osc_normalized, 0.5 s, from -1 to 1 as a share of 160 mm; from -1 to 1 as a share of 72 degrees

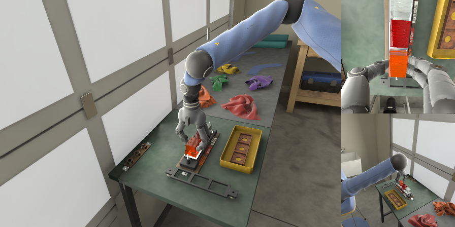R 737 -85 893, 0 0 -100, -99 -11 0, 38, tips 0 -31 176, 15 30 178, -15 29 178. Base. Camera 373 521 1465, 52 -68 -51, -82 -57 -9

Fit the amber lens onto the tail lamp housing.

[0.004, 0.000, -0.053, 0.000, 0.000, 0.003, 0.70, 0.000, 0.000, 0.000, 0.000, 0.000, 0.000, 0.000, 0.000, 0.000, 0.000, 0.000, 0.000]
